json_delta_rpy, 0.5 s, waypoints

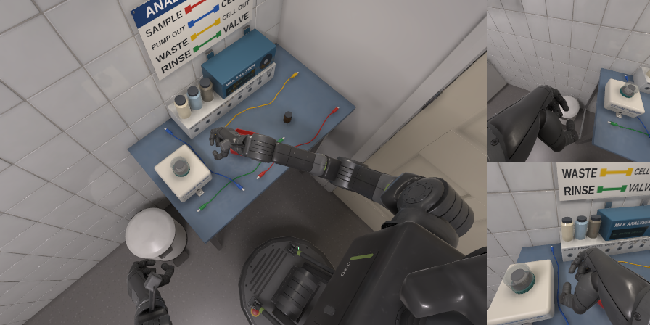R 551 -149 122, 35 49 -80, 81 -59 0, 10, tips 17 29 106, 18 64 107, 6 44 75, -10 40 66, -22 39 60. L 421 203 199, 12 -59 -80, -89 -42 17, 9, tips 17 -30 106, 18 -64 108, 6 -44 75, -10 -40 67, -22 -39 60. Base. Camera 239 99 958, 22 -31 -93, -79 -61 1

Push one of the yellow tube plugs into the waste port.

{"right": {"position": {"x": 0.6, "y": -0.8, "z": -0.3}, "rotation": {"roll": 0.1, "pitch": 0.0, "yaw": 0.1}, "thumb": {"thumb_x": 0.1, "thumb_y": -0.5, "thumb_z": 0.0}, "index": {"index_x": -0.1, "index_y": 0.1, "index_z": 0.1}, "middle": {"middle_x": -0.1, "middle_y": 0.7, "middle_z": -0.4}, "ring": {"ring_x": -0.9, "ring_y": 0.1, "ring_z": 0.3}, "little": {"little_x": 0.2, "little_y": 0.1, "little_z": 0.0}}, "left": {"position": {"x": 0.6, "y": -1.3, "z": -0.3}, "rotation": {"roll": 0.1, "pitch": 0.1, "yaw": 0.0}, "thumb": {"thumb_x": -0.1, "thumb_y": 0.5, "thumb_z": 0.5}, "index": {"index_x": -0.8, "index_y": -0.7, "index_z": 0.1}, "middle": {"middle_x": -0.1, "middle_y": 0.1, "middle_z": 0.2}, "ring": {"ring_x": -0.1, "ring_y": -0.1, "ring_z": -0.4}, "little": {"little_x": 0.6, "little_y": 0.1, "little_z": -0.6}}, "base": {"forward": 57.6, "left": -93.3, "turn_left": -4.5}}
